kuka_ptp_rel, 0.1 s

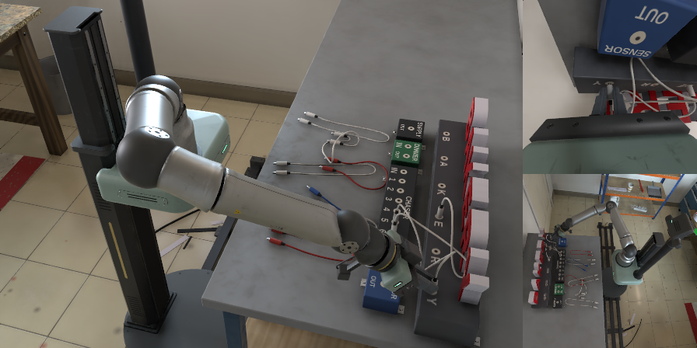R joints 70 69 64 97 -68 16 -3, 675 -220 905, 71 22 -67, -30 95 -1, 11. Torso joints 532. Base. Camera 589 -947 1764, -24 72 -65, 96 28 -4

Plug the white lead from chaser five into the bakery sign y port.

PTP_REL {A1 -0.05, A2 0.01, A3 -0.22, A4 0.06, A5 -0.11, A6 -0.25, A7 0.10}
GRIP(0.0)
